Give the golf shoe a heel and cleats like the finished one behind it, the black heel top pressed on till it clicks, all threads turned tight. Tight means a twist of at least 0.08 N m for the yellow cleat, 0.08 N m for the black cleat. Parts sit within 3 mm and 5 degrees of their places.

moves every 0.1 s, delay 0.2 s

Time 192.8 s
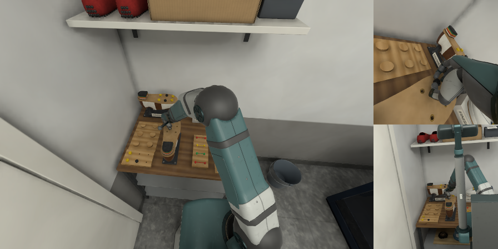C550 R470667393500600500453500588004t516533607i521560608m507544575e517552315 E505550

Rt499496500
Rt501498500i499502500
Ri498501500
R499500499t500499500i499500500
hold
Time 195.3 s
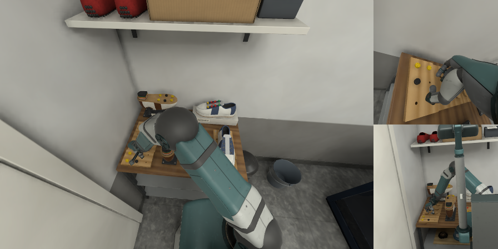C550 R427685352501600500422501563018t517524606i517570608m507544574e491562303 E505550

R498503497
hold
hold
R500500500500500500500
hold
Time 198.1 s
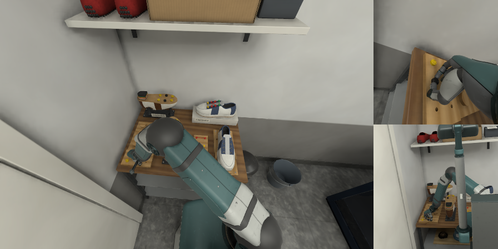C550 R424697349501600500421501561007t518531606i518561608m507544570e486570306 E505550

R501498500m500500497
R504487503500501500500m500500497
R509475507500502501500
R519466513500504501500m500500497
R528464519500506500500
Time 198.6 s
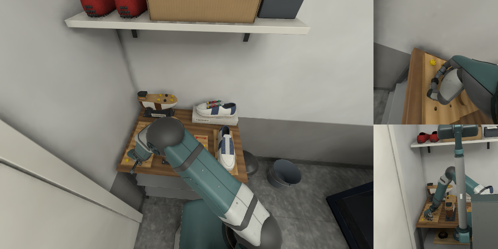C550 R426694350501600500422500562006t518531607i518561608m507544566e489566305 E505550

R533465524500508500500t500505498m500501498
R535467526500508500500t500506497i502492496
R537468527500509499500t500507496i502490495
R538469528500509499500t500508496i502489495
R539471528500509499500t500509496i502488494
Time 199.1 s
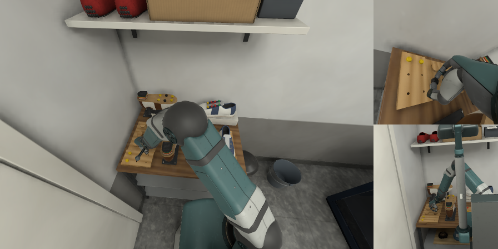C550 R441675361500600500430499571007t518531607i518561608m507545563e503552304 E505550

R539473529500509499500t500510495i502487493
R540475529500510500500
R541476530500510500500t500509496i502489494
R543479531500510499500t501507496i502490494
R543483531500510499500t501506497i502491495
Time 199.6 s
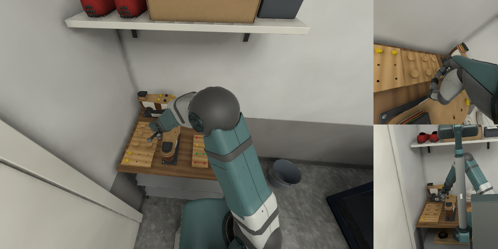C550 R461660375500600500444500583007t518531607i518561609m507545563e517544303 E505550

R544491531500510500500t501507496i502490494
R542501529500510500500t500509496i502489494
R530513521500507500500t500509495
R516520512t500511495i502487493
R507515505i503487493
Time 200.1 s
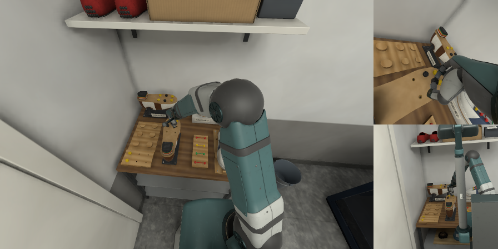C550 R482656391500600500460500592007t518531607i518561608m507545563e524544308 E505550

Rt500509496i502489494
R502500500500500500500t501505497i502492496
Rt501504497i501493496
hold
Rt500504498i501493496
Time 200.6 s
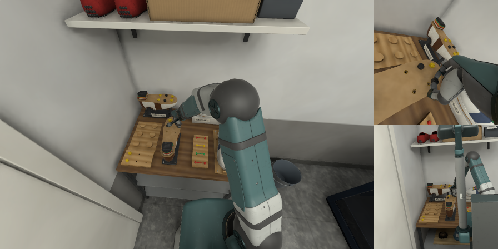C550 R485661392500600500461501592007t518531607i518561609m507545563e524546310 E505550

hold
hold
R499505500
R499510500
R499512500
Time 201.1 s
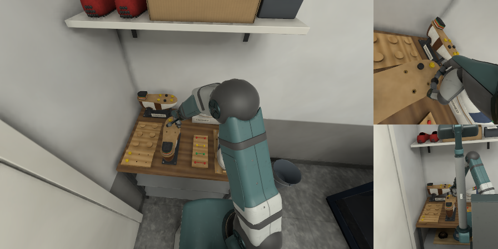C550 R485661393500600500461500592007t518531607i518561609m507545563e524546310 E505550

R500510500
R500506500
R500503500
R500502500
R500502500i501492496
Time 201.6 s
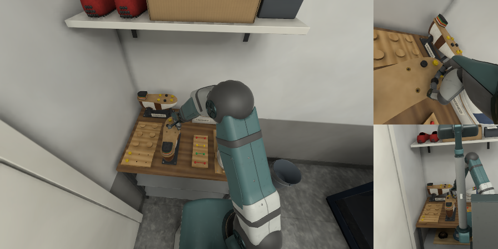C550 R485666393500600500461501592007t518531607i518561609m507545563e523548313 E505550

Rt499505497
R500501500
Rt500506497i502491495
hold
Rt500508496i502490494
Rt500509496i502489494
Rt500510495i502488493
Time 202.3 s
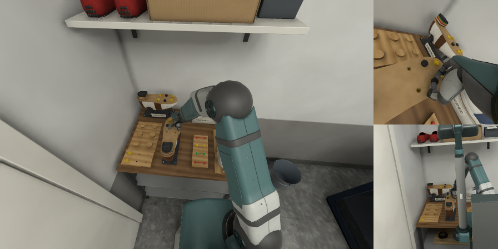C550 R485666393500600500461500592007t518531607i518561608m507545563e523549313 E505550

hold
Rt501509496i502492496m500500501
Rt500501499i500501499m500500502
Rt500497500i500505500
R500501500t497498500i502504500m500500503
Rt493499500i507502500
Rt489501500i510498500m500500502
R500500500t489502500i510496500m500500502
Rt494504500i505495500
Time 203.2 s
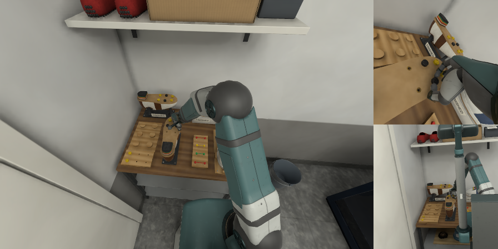C550 R485667393500600500461501592010t512530607i524564608m507545566e523549313 E505550

Rt501508499i498492498
Rt507511497i494489496m500500501
Rt509509498i494490496
Rt508508497
Rt508508497m500500501
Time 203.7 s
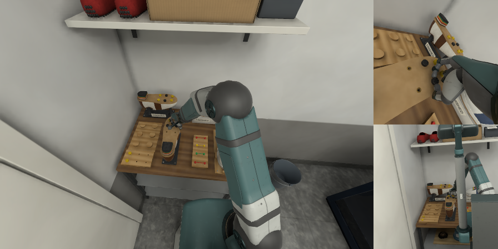C550 R485667393500600500461500592002t508535607i527558608m507545568e522549313 E505550

Rt508508496i495492495
R500501500500500500500t508508495
Rt509509495i494492495
R500501499t509509495
Rt508509495i496491495
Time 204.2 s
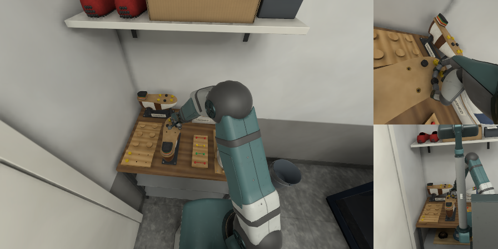C550 R485667393500600500461500592004t512533607i524559609m507545569e522549313 E505550

Rt508510495i499491495
R500500501t504499500i498500500
Rt503498499i499503499
Rt502497499i499505499
Rt500498499i500504499
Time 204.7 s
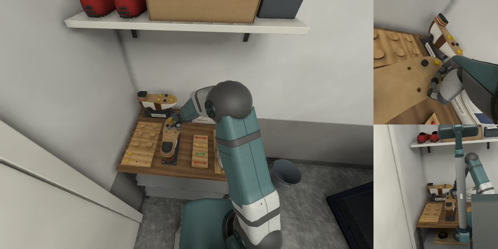C550 R485667393500600500461500592007t519531608i518562609m507545569e522549313 E505550

Rt495499500i505502500
R501500500t489501500i509499500
Rt487502500i511496500
Rt491503500i508495500
Rt498506499i502493499
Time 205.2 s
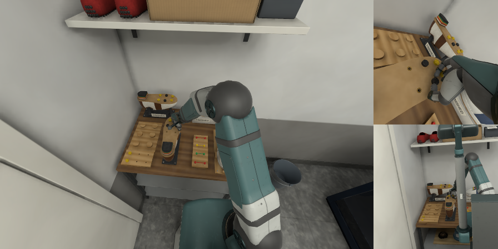C550 R485667393500600500461500592010t510530607i526564608m507545569e523549313 E505550

Rt505510498i496490497
Rt507512497i493488496
Rt508508498i495492497
Rt508508497i495492496
Rt508507496
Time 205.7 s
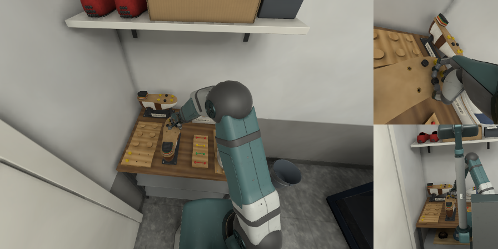C550 R485667393500600500461500592001t508535607i526557609m507545569e522549313 E505550

Rt508508496i495493495
Rt509508495
Rt509509495i495493495
Rt509509495
hold
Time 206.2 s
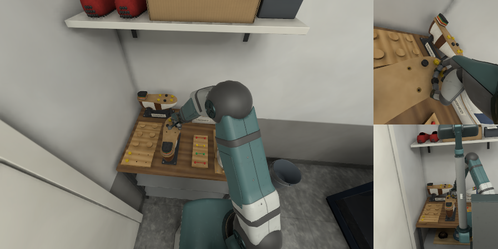C550 R485667393500600500461500592004t514533607i522560609m507545569e522549313 E505550

hold
Rt502498499i499501499
Rt502497499i498505499
Rt502497499
R500500500t497498500i502503500
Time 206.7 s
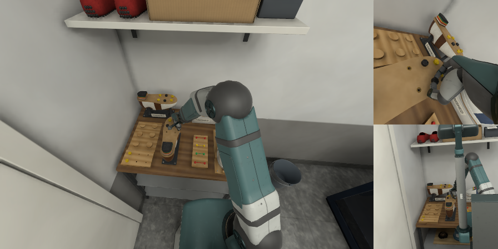C550 R485667393500600500461500592008t519530607i518562608m507545569e522549313 E505550

R501500500t492500500i508500500
Rt487502500i511497500
Rt489503500i510496500
Rt495505500i504494500
Rt503509499i498491498
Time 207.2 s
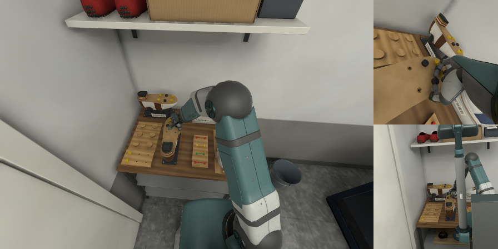C550 R485667393500600500461500592008t508530606i528563608m507545569e523549313 E505550

Rt507512497i494488496
Rt508509498
hold
Rt508507496i495493495
Rt508507496i494493495
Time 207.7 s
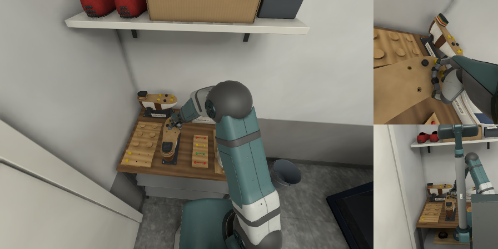C550 R485667392500600500461500592001t509535607i528557609m507545569e522549313 E505550

Rt509507495
Ri495493494
Rt508509495i496492495
Rt508509495
R500500501
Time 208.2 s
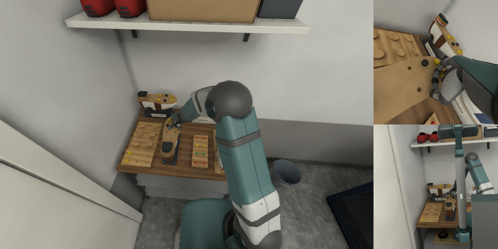C550 R485667392500600500461500592005t515533607i521560609m507545569e522549313 E505550

Rt503498500i498500500
Ri499503500
Rt502497499i499505499
Rt499498499i501504499
Rt494499499i505502499
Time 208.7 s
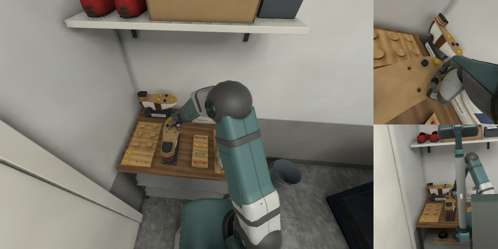C550 R485667393500600500461500592009t519530607i518563609m507545569e522549313 E505550

Rt489501500i510498500
Rt487502500i511496500
Rt492503500i507495500
Rt499507499i500492498
Rt506511498i495489497
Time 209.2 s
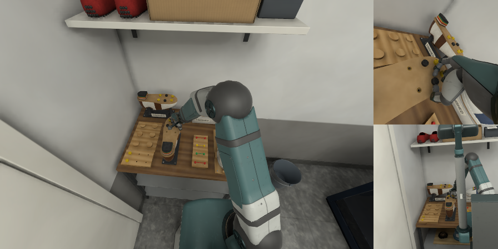C550 R485667393500600500461500592008t507531607i529562608m507545569e523549313 E505550

Rt507512497i493489496
Rt508508498
Rt509508496i495492495
hold
Rt508509495i495492495
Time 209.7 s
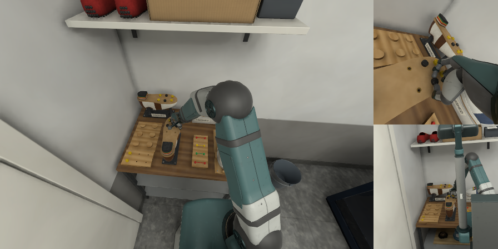C550 R485667393500600500461500592003t509533608i526559609m507545569e523549313 E505550

Rt508509495
Rt509510494
Rt508510494i497490494
hold
Ri499490495
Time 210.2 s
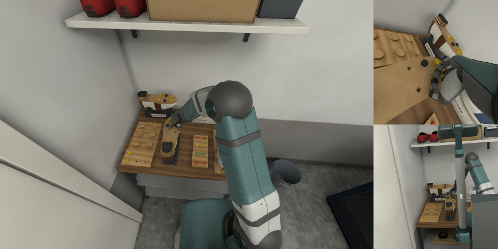C550 R485667393500600500461500592006t517532608i521561609m507545569e522549313 E505550

R499501500t502499499i499502499
Rt502497499i500505499
Rt500497499
R501500500t496498500i503503500
Rt490500500i508499500
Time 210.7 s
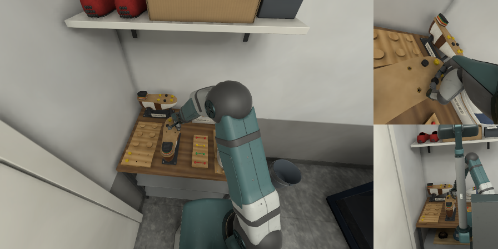C550 R485667393500600500461500592010t520529607i518565608m507545569e522549313 E505550

R501500500t487502500i511496500
Rt490503500i509495500
Rt497506499i503493499
Rt504510498i497491497
Rt507512497i493489496
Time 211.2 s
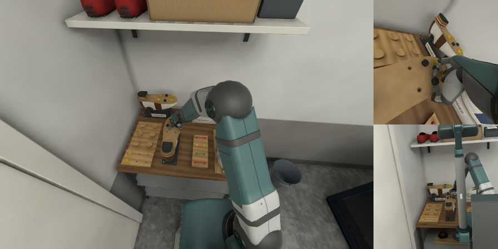C550 R485667393500600500461500592006t507531606i529561608m507545569e523549313 E505550

Rt508508498
hold
Rt508508496i496491495
Rt508509495i496491494
Rt508509495i495491494
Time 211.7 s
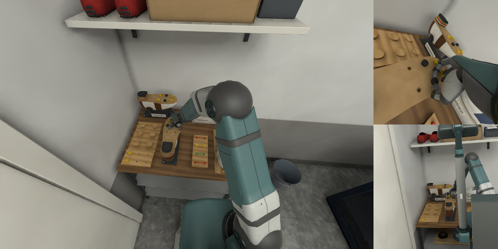C550 R485667393500600500461500592004t511533608i526559609m507545569e522549313 E505550

Rt508509495
R500501500t508510494i496490494
Ri498490494
Rt505510495
Rt502499499i499500499
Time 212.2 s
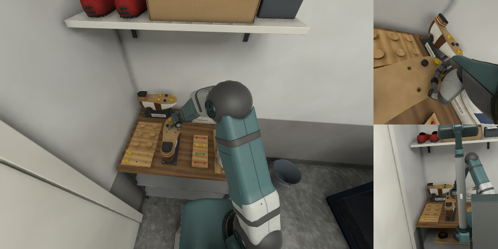C550 R485667393500600500461500592006t518532607i519561609m507545569e522549313 E505550

Rt501498499i499503499
Rt501497499i500505499
Rt498498500i502504500
Rt492499500i506501500
Rt488501500i511497500
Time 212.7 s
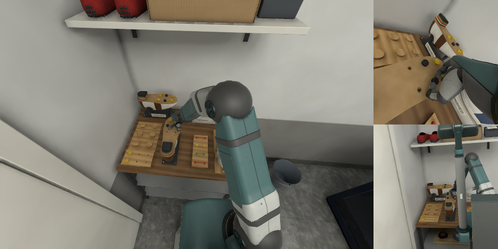C550 R485667393500600500461500592011t520529606i518565608m507545569e523549313 E505550

Rt488503500i511496500
Rt494504500i506494499
Rt501508499i499492498
Rt506511497i494489496
Rt508509498i493490496
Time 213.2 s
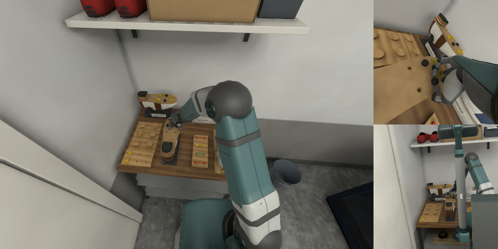C550 R485667393500600500461500592004t507533607i529559608m507545569e522549313 E505550

Rt508508497
hold
Rt508509496i496492495
Rt508509495i496492495
Ri495491495
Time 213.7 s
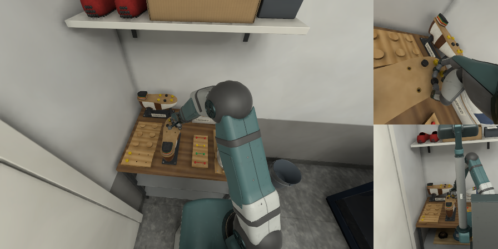C550 R485667393500600500461500592004t511533608i525559609m507545569e522549313 E505550

Rt507510494
Rt507510494
hold
Rt503499499i498500499
Ri498502499
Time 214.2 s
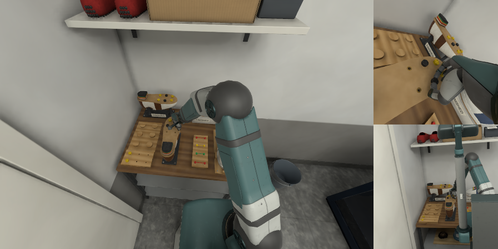C550 R485667393500600500461500592006t518532608i520561609m507545569e522549313 E505550

Rt501497499i498505499
Rt499498499
Rt494499500i504502500
Rt489501500i509499500
Rt488502500i512496500
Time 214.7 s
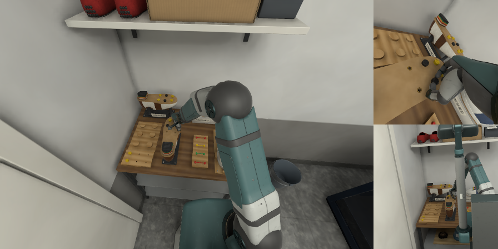C550 R485667393500600500461500592011t518529606i518565608m507545569e522549313 E505550

Rt491503500i508495500
Rt498506499i501493498
Rt505510498i496490497
Rt508512497i494488496
Rt508508498i495492497
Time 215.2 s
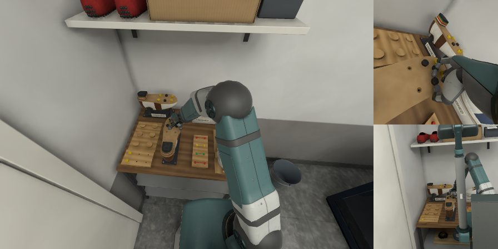C550 R485667393500600500461500592002t507534606i528558607m507545569e522549313 E505550

Rt508508497
Rt509508496i494492495
R500502500t509509495
Ri495492494
Rt508510494
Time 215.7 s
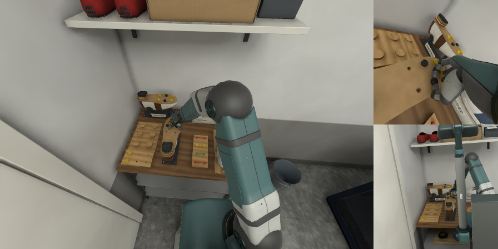C550 R485667393500600500461500592004t512533608i525559609m507545569e522549313 E505550

Rt508510494i496491494
hold
Rt506510495
Rt502499499i499501499
Rt501498499i499504500
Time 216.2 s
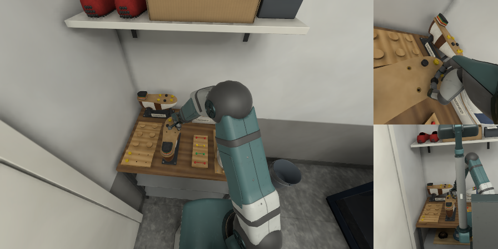C550 R485667393500600500461500592006t519532607i518561609m507545569e522549313 E505550

Rt501497500
Rt497498500i503503500
Rt492500500i508500500
Rt487502500i511498500
Rt489503500i510496500
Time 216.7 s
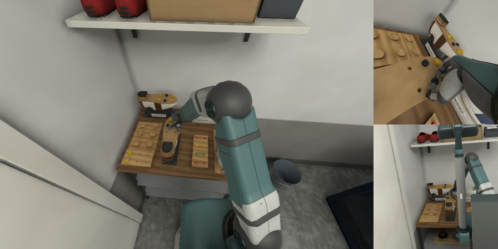C550 R485667393500600500461500592011t517529607i521565609m507545569e522549313 E505550

Rt495505499i504494499
Rt502508498i497491497
Rt507511497i494488496
Rt508509498i494491496
Rt508508497
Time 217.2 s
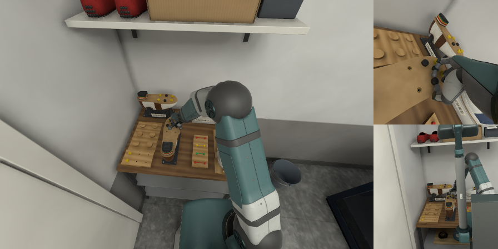C550 R485667393500600500461500592002t507534607i528558608m507545569e522549313 E505550

Rt508508496
Rt508508495
Rt508509495i495492494
Rt509509495
Rt509510494i495491494
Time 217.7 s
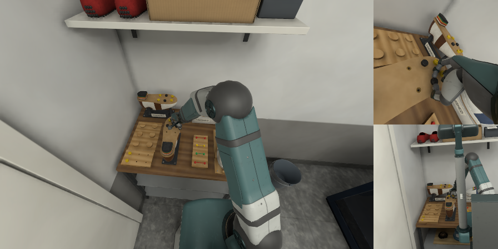C550 R485667393500600500461500592004t512533608i525559609m507545569e522549313 E505550

hold
Rt506510495i499490495
Rt502499499i499500499
R499501500t502498499i499503499
Rt501497499i499505499
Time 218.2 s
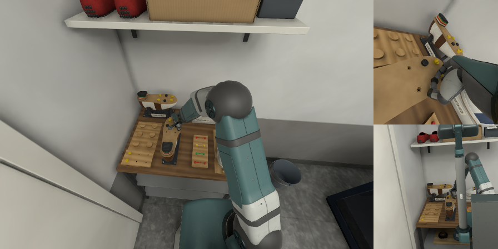C550 R485667393500600500461500592006t519531607i518561609m507545569e522549313 E505550

R500500500t499498500i501504500
Rt494499500i506501500
Rt489501500i510498500
Rt487502500i511496500
Rt492504500i507495500
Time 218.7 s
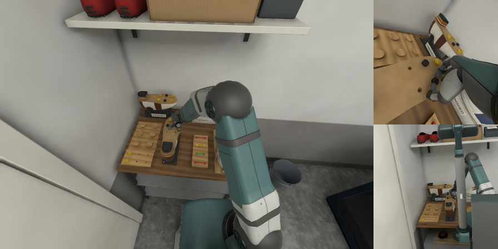C550 R485667393500600500461500592011t514529607i523565608m507545569e522549313 E505550

Rt499507499i500492498
Rt506511497i495489496
Rt507512496i493489495
Rt508508498i495492497
Rt509508497i495492496
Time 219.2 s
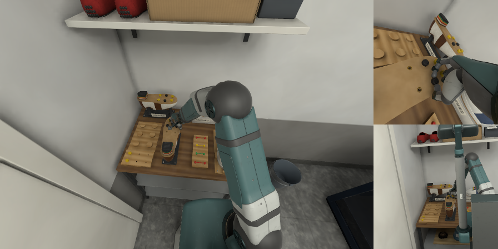C550 R485667393500600500461500592002t508534607i528558608m507545569e522549313 E505550

Rt509508496i495492495
Rt509508495
Rt508509495i494492495
Rt508510494
Rt507510494
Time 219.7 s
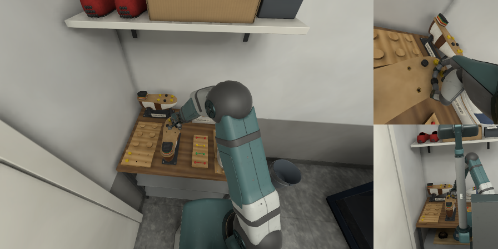C550 R485667393500600500461500592005t513532608i524560609m507545569e522549313 E505550

Rt506510494
Ri500490495
Rt502499499i498502499
Rt502497499i498505499
R500501500t501497499
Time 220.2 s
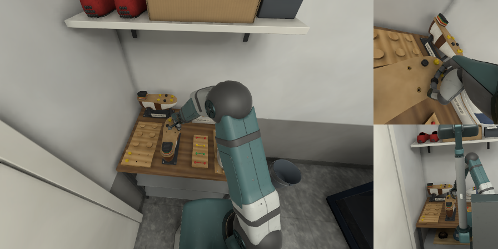C550 R485667393500600500461500592007t519531607i518561609m507545569e522549313 E505550

Rt496498500i503503500
Rt491500500i509499500
Rt487502500i512496500
Rt490503500i509495500
Rt496506500i502493499
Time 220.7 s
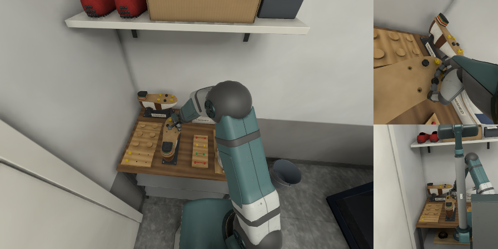C550 R485667393500600500461500592010t512529607i525564608m507545569e522549313 E505550

Rt503510498i496491497
Rt507512497i494489496
Rt508509497
Ri495492496
Rt509508496
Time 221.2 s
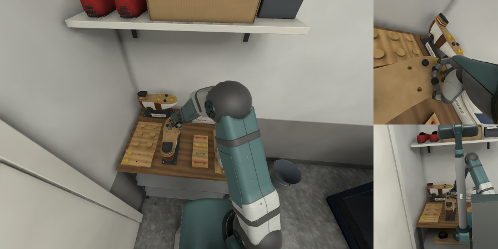C550 R485667393500600500461500592002t508534607i528558609m507545569e522549313 E505550

Rt509508495
Rt509509495i495492495
Rt509509494
Rt509510494i495491494
hold
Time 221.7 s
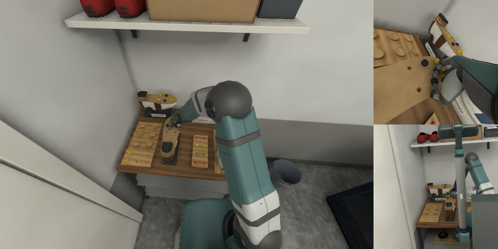C550 R485667393500600500461500592005t513533608i523560609m507545569e522549313 E505550

Ri498490494
Rt505499499i498500499
Rt505498499i499503499
Rt505497499i499505499
Rt500498500i502504500
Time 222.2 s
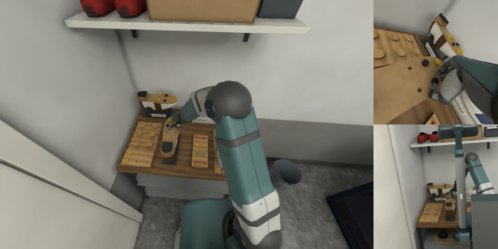C550 R485667392500600500461500592007t518531607i518562608m507545569e522549313 E505550

Rt493499500i507501500
Rt488501500i511497500
Rt487502500i510496500
Rt493504500i505494500
Rt501508499i499492498
